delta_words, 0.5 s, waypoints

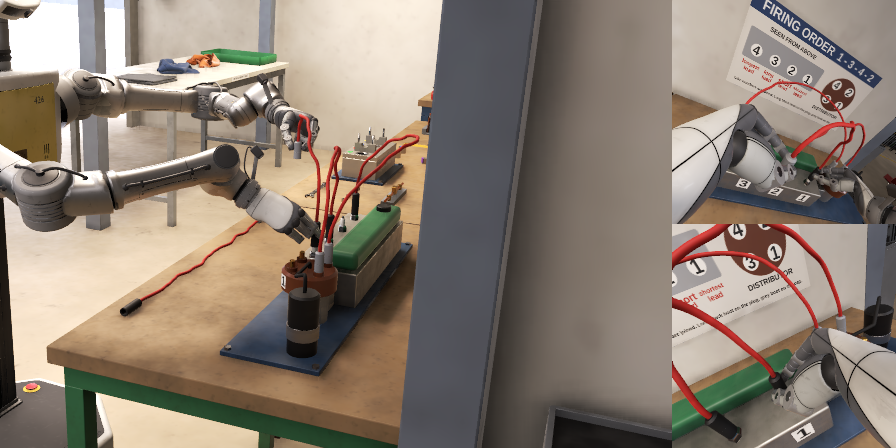R -15 527 1570, 62 61 49, 59 5 -80, 4, tips 16 37 134, 17 65 136, 7 49 67, -11 47 60. L -64 396 1796, -4 44 -90, -100 0 5, 4, tips 16 -37 134, 17 -65 135, 7 -49 67, -11 -47 60. Base. Camera 673, 2 31 95, 100 -6 0

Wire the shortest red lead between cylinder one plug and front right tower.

R left 1 down 26 tipaway 0 close 4t508535483i507465482m500500500r500500500 L right 0 tipaway 0 close 4t500482494i503518493m500500500r500500500 B500500500
